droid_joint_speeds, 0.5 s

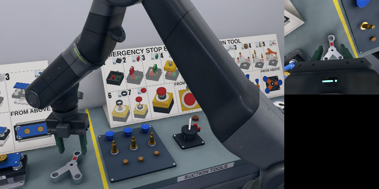R joints -25 51 78 0 51 72, 589 173 59, 0 0 -100, -73 -68 0, 60. Torso joints 509. Base. Camera 8 401 548, 67 -59 -46, -67 -75 -1

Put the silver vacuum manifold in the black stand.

[0.00, 0.11, 0.01, 0.00, -0.11, 0.00, 0.64, 0.000, 0.000, 0.000, 0.000]
